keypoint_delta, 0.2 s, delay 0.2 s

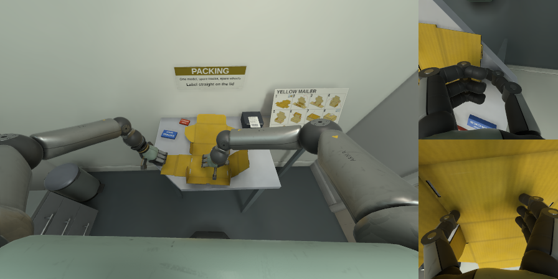R 31 740 401, -4 94 34, -100 -6 4, 102, tips 0 -61 145, 23 59 146, 0 59 147, -23 59 147. L -277 748 405, 24 97 0, -97 24 5, 0, tips 0 -2 144, 23 -11 109, 0 -11 108, -23 -11 108. Base. Head 1 53. Camera 1564, 0 80 61, 100 0 0

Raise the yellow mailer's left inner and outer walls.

R502513498494502500503500499t500504502i500499502m500500500r500500500 L510502499500500499500500499t500503502i500500501m500500500r500500500 B500500500
